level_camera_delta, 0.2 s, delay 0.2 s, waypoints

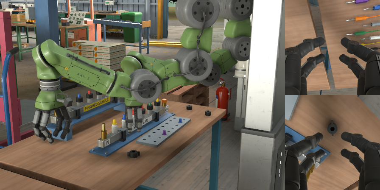R -35 507 1434, 0 100 0, 16 0 -99, 32, tips 18 -24 147, 18 24 147, -18 24 147, -18 -24 146. L -278 430 1133, 0 100 0, -63 0 -77, 28, tips 18 22 147, 18 -22 146, -18 -22 147, -18 22 147. Base. Camera 633, 0 26 97, 100 0 0

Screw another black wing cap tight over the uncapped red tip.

R500571496499502499501t500500500i500500500m500501500r500500500 L500500502500500500501t500501500i500501500m500500499r500500499
